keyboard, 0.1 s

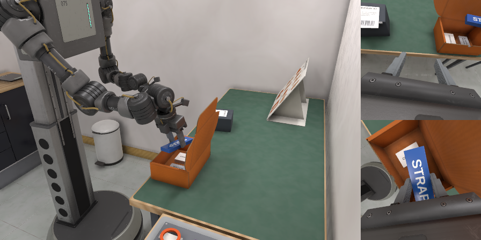R -25 520 892, 24 96 14, 76 -10 -65, 43. L -81 527 1206, 68 57 -46, -56 0 -83, 67. Base. Camera 1476, -1 43 90, 100 3 0

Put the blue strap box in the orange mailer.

R> d2 f1 w11 i2 q4 x3
